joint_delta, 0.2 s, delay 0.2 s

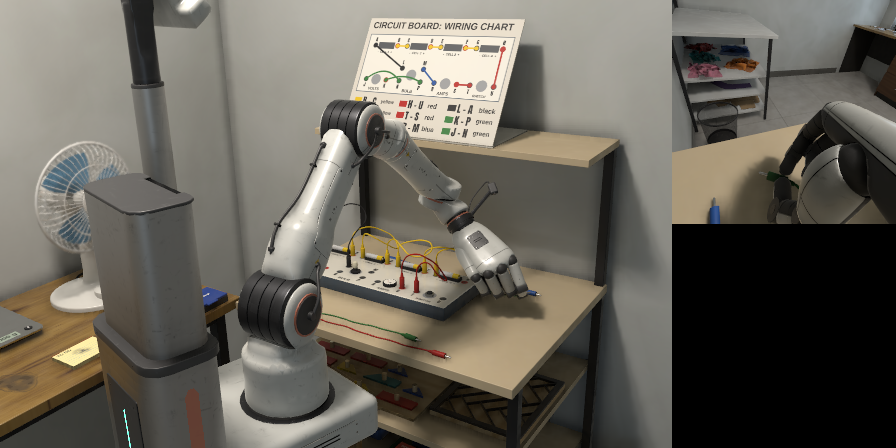R joints -17 36 92 -72 86 140, 683 -9 788, 39 -22 -90, -43 -90 3, 0, tips 24 51 155, 26 78 156, 9 63 92, -14 60 82, -31 58 75. Torso joints 380. Camera -537 -967 1519, 56 75 -34, 79 -61 -5

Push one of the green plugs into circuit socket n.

R530421604368490467500t501508496i501493497m500500497r500502497l500501498
